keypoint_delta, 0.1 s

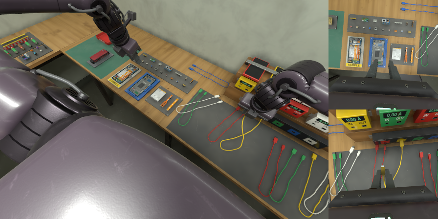R 353 512 294, 21 94 27, 77 1 -63, 11. L -129 413 512, 21 94 26, 78 0 -63, 29. Base. Camera 1473, 0 86 52, 100 0 0

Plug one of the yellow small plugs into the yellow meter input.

R500499498509501492492500506 L500498497 B508507500
